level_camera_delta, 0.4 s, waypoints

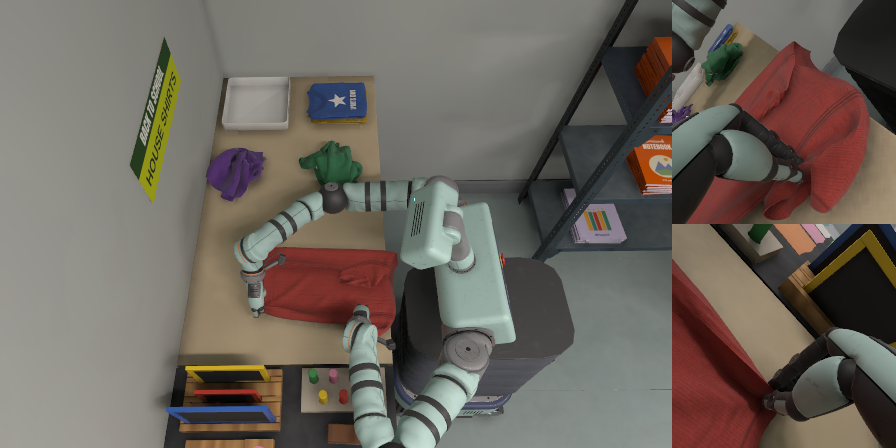R -230 1304 506, 0 100 0, -3 0 -100, 1, tips 12 30 105, 17 42 105, 4 43 106. L 53 1290 454, 0 100 0, 1 0 -100, 0, tips 11 -33 106, 18 -41 105, 7 -43 107. Base. Camera 2129, -1 86 52, 100 1 0

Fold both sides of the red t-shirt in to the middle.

R500483511500500500499t503523490i500486494m500493496 L503466525500500500500t504471488i498516492m497510495 B500500500
